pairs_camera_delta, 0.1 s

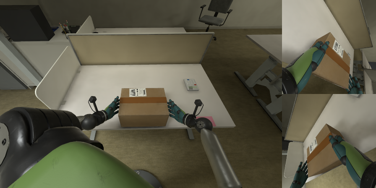R 119 92 668, -97 -5 26, 26 -26 93, 33, tips 56 104 74, 27 146 92, 2 158 96, -20 148 94, -40 122 86. L -84 71 682, 96 -9 28, 29 25 -92, 34, tips 56 -104 75, 25 -147 90, 2 -159 94, -20 -148 90, -41 -125 83. Camera 766, 0 -63 -77

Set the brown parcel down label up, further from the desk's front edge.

R: position x=-7 y=-25 z=-17 rotation rx=+0.6 ry=-2.4 rz=+0.5 grip=-16 index index_x=+1 index_y=-5 index_z=+6 middle middle_x=+3 middle_y=-12 middle_z=+14 ring ring_x=+3 ring_y=-5 ring_z=+4 little little_x=+0 little_y=+1 little_z=-2 | L: position x=+14 y=-28 z=-14 rotation rx=+0.5 ry=+4.0 rz=+1.7 grip=-15 thumb thumb_x=+1 thumb_y=+0 thumb_z=+0 index index_x=+2 index_y=+6 index_z=+8 middle middle_x=+3 middle_y=+12 middle_z=+16 ring ring_x=+0 ring_y=+5 ring_z=+7 little little_x=+1 little_y=+0 little_z=+0
